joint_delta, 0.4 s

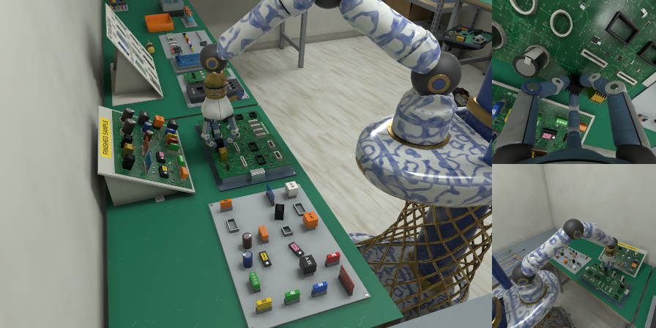R joints 22 49 11 80 -8 52 -108, 595 -137 61, 1 3 -100, -15 99 3, 22, tips 0 -17 146, 17 9 147, -18 10 147. Torso joints 535. Base. Camera 632 792 697, -10 -78 -62, -99 14 -2

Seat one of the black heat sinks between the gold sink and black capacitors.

R497489499499498511504505t500497500i503501500m497501500 B500500500
